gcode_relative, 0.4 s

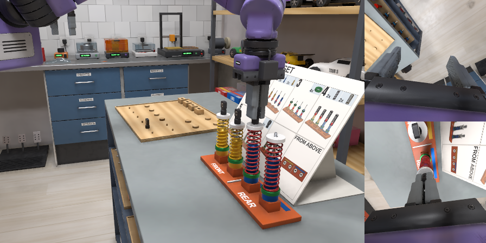R 185 -765 1021, 1 0 -100, 74 -67 0, 8. L 490 165 1153, 0 0 -100, 0 100 0, 94. Base. Camera -474 -966 1220, 82 48 -31, 50 -86 0

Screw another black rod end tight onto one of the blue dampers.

T1 G91 G1 X0.0 Y0.1 Z0.0 A-0.4 B-0.1 C-0.3 S32.1
